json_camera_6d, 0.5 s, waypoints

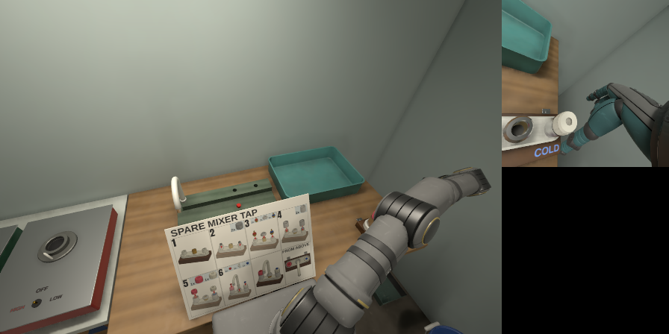R 604 107 755, 1 73 68, 39 -63 67, 59, tips 13 -9 104, 13 88 104, 5 37 64. Base. Camera 760, 0 -73 -68
{"arm": {"position": [0.604, 0.107, 0.755], "rotation": [-0.921, -0.262, 0.289, 0.390, -0.627, 0.674], "gripper": 0.059, "thumb": [0.013, -0.009, 0.104], "index": [0.013, 0.088, 0.104], "middle": [0.005, 0.037, 0.064]}, "base": [0.000, 0.000, 0.000]}

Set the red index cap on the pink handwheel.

{"arm": {"position": [0.577, 0.097, 0.761], "rotation": [-0.941, -0.227, 0.250, 0.338, -0.641, 0.689], "gripper": 0.038, "thumb": [0.013, 0.006, 0.105], "index": [0.013, 0.074, 0.105], "middle": [0.005, 0.037, 0.063]}, "base": [0.000, 0.000, 0.000]}
